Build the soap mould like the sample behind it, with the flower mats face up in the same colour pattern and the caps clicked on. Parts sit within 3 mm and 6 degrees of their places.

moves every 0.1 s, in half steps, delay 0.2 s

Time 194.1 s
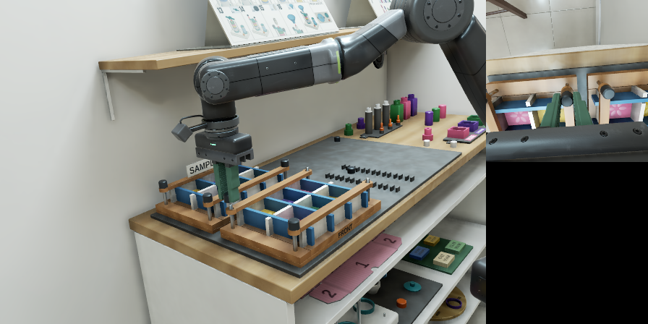C517 R487581445500600500428500569018e577502434

hold
hold
R502498502
hold
R504500502
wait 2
R502498500
R502500500
R502504500
R502506500
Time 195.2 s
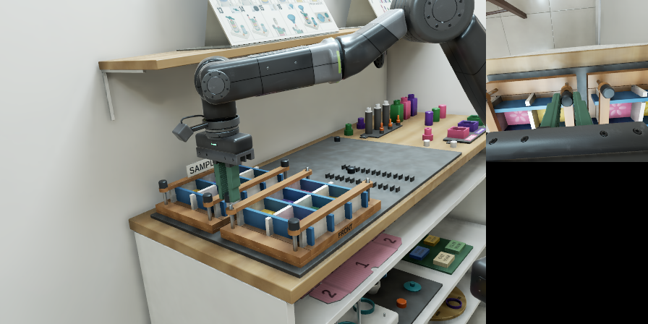C517 R487581446500600500428500569018e577502434

R502508500
R502510500
R502514500
R502512500
hold
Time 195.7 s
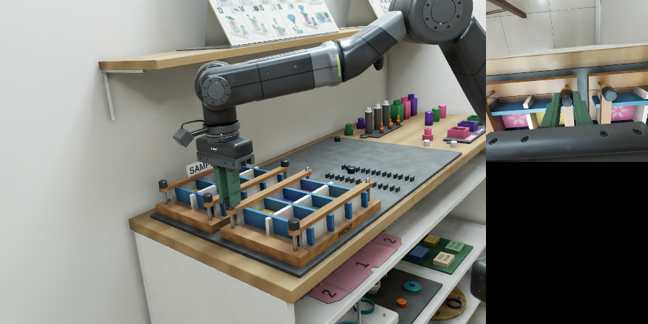C517 R487584446500600500428500569018e576503434

hold
R502500500500500500511
hold
hold
hold
R502496500
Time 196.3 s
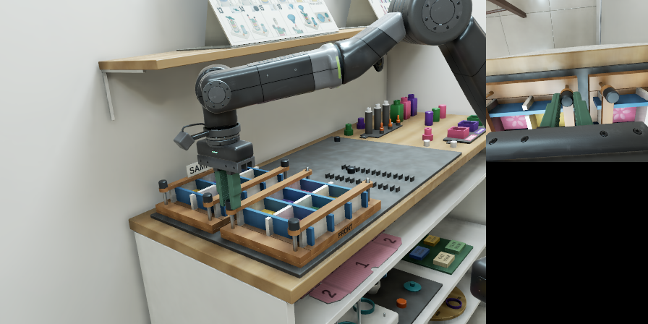C517 R487585446500600500428500569029e576503434

R502488500
R502478500
R502478500
R502484500
R502492500
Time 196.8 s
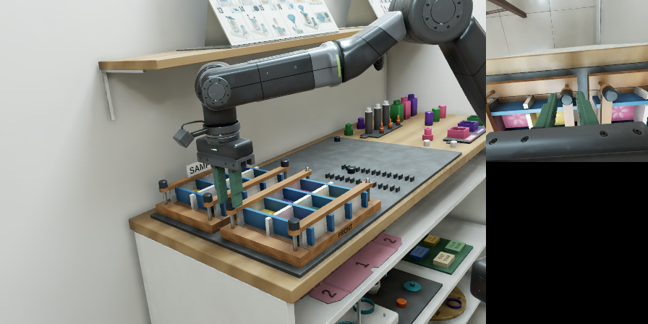C517 R487582446500600500428500569029e577502434

R502496500
R502498500500500500470
hold
hold
hold
hold
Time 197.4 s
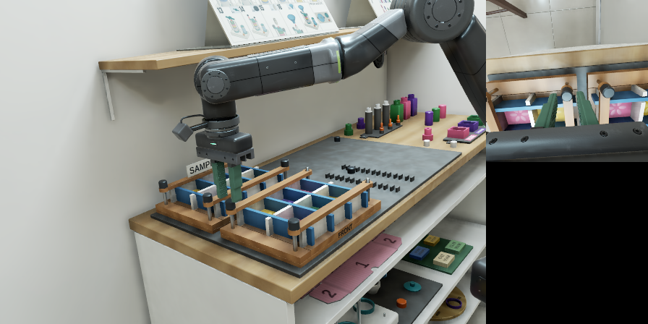C517 R487581446500600500428500569029e577502434

hold
hold
R502502500
R502508500
R502516500
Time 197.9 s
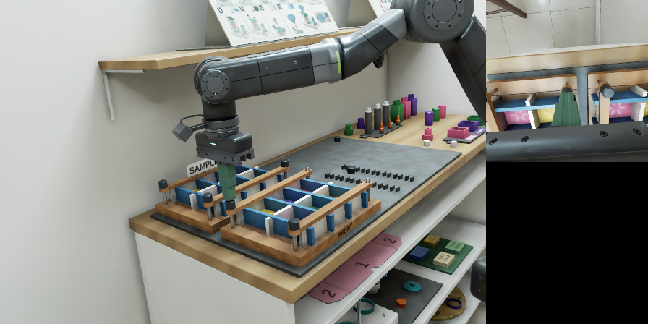C517 R487581446500600500428500569000e577502434

R502524500
R502528500
R502530500
hold
hold
